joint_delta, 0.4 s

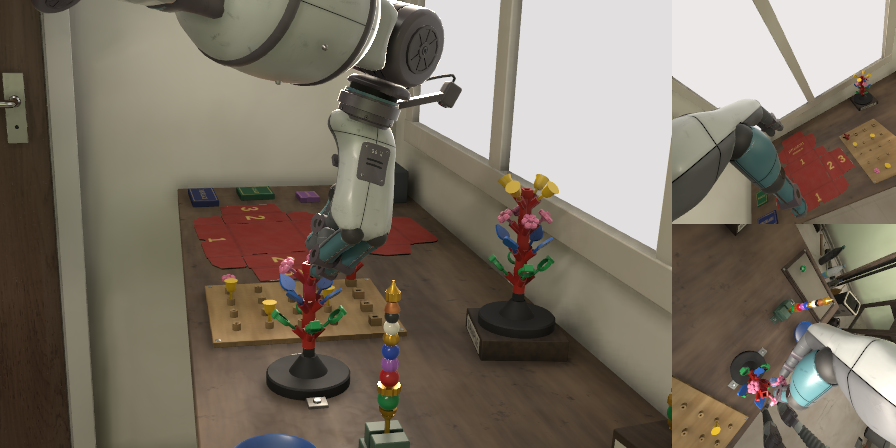R joints 105 50 -104 84 -79 92 -64, 682 -301 171, -33 58 -74, -9 -80 -59, 5, tips 21 38 153, 24 73 155, 9 55 79. L joints 90 52 -37 121 67 -110 51, 611 251 537, 0 0 -100, -100 0 0, 119, tips 22 14 152, 30 -130 154, 6 -130 154. Torso joints 528. Camera 481 -1182 463, 23 93 -27, 97 -24 2

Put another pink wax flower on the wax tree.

R504500492501505492498495t501512496i502488496m500500500
